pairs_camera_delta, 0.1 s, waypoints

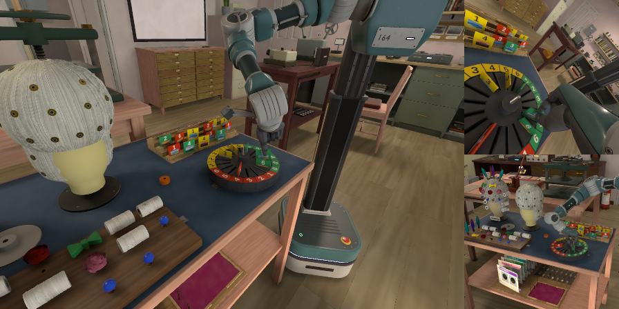R 104 -12 693, 10 82 56, 17 -57 80, 0, tips 15 42 124, 17 54 125, 6 45 63, -10 43 56, -22 42 51. Base. Camera 414, 4 -87 -50

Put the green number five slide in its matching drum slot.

position x=+1 y=+6 z=+4 rotation rx=+0.0 ry=-1.5 rz=+2.6 grip=+1 thumb thumb_x=+1 thumb_y=+10 thumb_z=-4 index index_x=+1 index_y=-10 index_z=-4 middle middle_x=+0 middle_y=+0 middle_z=+0 ring ring_x=+0 ring_y=+0 ring_z=+0 little little_x=+1 little_y=-1 little_z=+0 | base forward=+0 left=+0 turn_left=+0.0
